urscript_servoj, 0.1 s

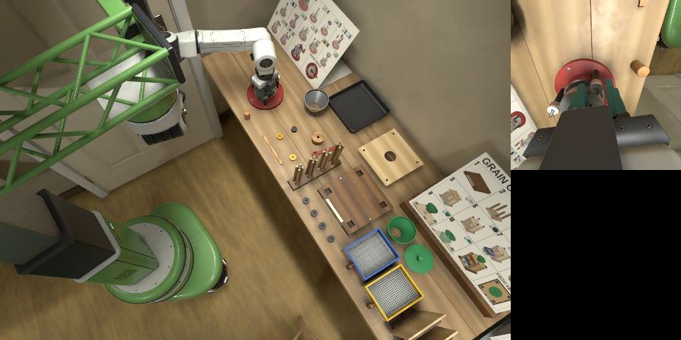R joints -70 69 100 96 -68 -83 58, 751 128 91, 0 0 -100, -100 -4 0, 34. Torso joints 510. Base. Camera 295 -491 1203, 19 32 -93, 80 -60 -4
servoj([-1.2219, 1.2074, 1.7500, 1.6721, -1.1847, -1.4429, 1.0184])
rq_move(163)
set_torso([0.510])
set_base([0.000, 0.000, 0.0000])

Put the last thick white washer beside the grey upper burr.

servoj([-1.2228, 1.2155, 1.7420, 1.6828, -1.1931, -1.4532, 1.0134])
set_base([0.000, 0.000, 0.0001])
